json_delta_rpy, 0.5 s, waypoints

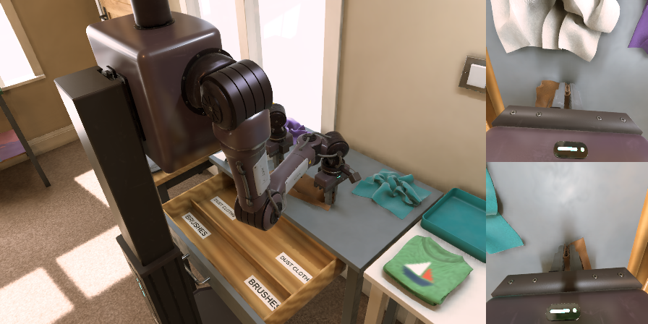R 441 -147 817, 0 0 -100, -100 0 0, 9. L 447 104 817, 0 0 -100, 100 0 0, 8. Base. Camera -238 -684 1613, 45 67 -59, 78 -61 -10

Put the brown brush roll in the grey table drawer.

{"right": {"position": {"x": 1.0, "y": -0.3, "z": 44.8}, "rotation": {"roll": -0.1, "pitch": -0.5, "yaw": 0.0}, "grip": 0.07}, "left": {"position": {"x": -2.1, "y": -0.8, "z": 44.5}, "rotation": {"roll": 0.1, "pitch": 0.0, "yaw": 0.0}, "grip": 0.06}, "base": {"forward": 0.2, "left": 0.0, "turn_left": 0.0}}
